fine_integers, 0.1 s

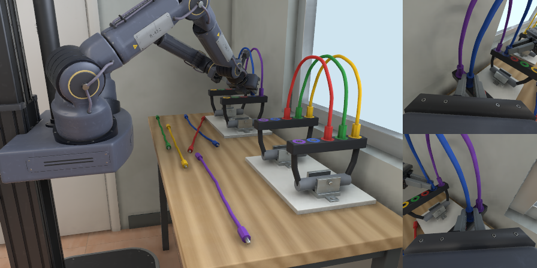R 646 177 171, 62 62 -48, 70 -71 0, 15. L 645 388 169, 63 -62 -47, -71 -71 -1, 15. Base. Camera 185 -989 376, 20 93 -30, 98 -22 -1
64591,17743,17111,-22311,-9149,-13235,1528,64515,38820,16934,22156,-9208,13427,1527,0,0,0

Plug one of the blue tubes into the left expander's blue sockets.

64372,17655,14348,-22600,-9325,-12652,0,64284,38714,14166,22451,-9236,12974,27,-1,2,0
